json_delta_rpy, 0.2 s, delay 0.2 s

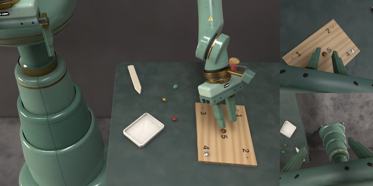R 282 47 287, 0 0 -100, 0 -100 0, 110. L 362 534 59, 45 20 -87, 41 -91 0, 31. Camera 824 217 671, -70 11 -71, 16 99 0

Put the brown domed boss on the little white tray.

{"left": {"position": {"x": 0.9, "y": 0.7, "z": -14.8}}}
